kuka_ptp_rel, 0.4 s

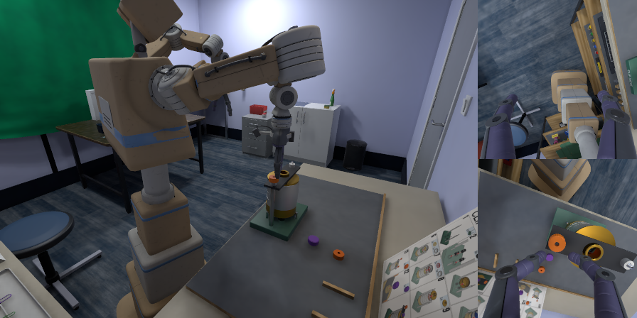R joints 126 62 -124 130 -78 10 116, 291 -375 256, 1 0 -100, 79 62 0, 35, tips 0 -26 146, 0 25 147. L joints 129 10 -120 90 -68 38 -102, 410 149 353, 0 0 -100, 0 -100 0, 126, tips 0 75 146, 0 -74 147. Torso joints 604. Base. Camera -229 -866 590, 55 74 -38, 81 -59 0

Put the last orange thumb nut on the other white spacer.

R: PTP_REL {A1 -1.75, A2 -0.56, A3 -1.39, A4 -14.54, A5 -0.04, A6 1.22, A7 -27.16}
R: GRIP(44.2)
